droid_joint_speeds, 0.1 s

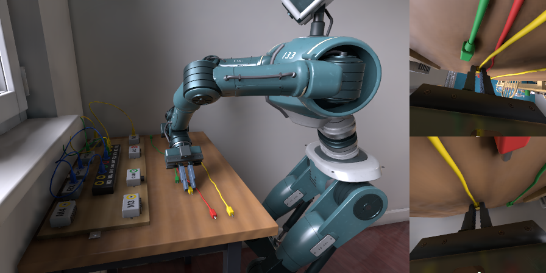R joints 90 26 -125 89 60 -96 -34, 507 -295 775, 20 -74 -64, 97 26 0, 11. L joints 90 2 -127 79 100 -105 1, 399 149 775, -23 74 -63, -95 -30 0, 11. Torso joints 315. Base. Camera 342 861 1155, 2 -95 -30, -100 -2 0

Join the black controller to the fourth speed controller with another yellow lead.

[0.16, 0.03, 0.05, 0.15, 0.09, -0.13, -0.02, 1.00, 0.21, -0.03, 0.01, 0.10, 0.18, -0.05, 0.01, 1.00, -0.008, 0.000, 0.000, 0.00]
